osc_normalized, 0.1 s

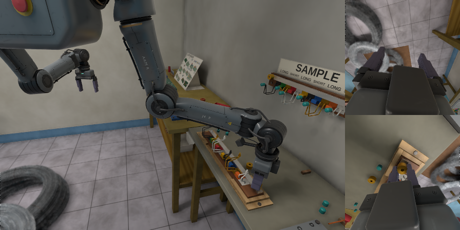R 9 -671 876, 0 0 -100, -90 43 0, 25. L 505 239 1001, 0 0 -100, 0 -100 0, 94. Base. Camera -493 -440 1387, 88 13 -46, 15 -99 0

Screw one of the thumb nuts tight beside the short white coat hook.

[0.004, -0.006, 0.000, 0.000, 0.001, -0.348, 1.00, 0.000, 0.000, 0.000, 0.000, 0.000, 0.000, -1.00, 0.000, 0.000, 0.000]
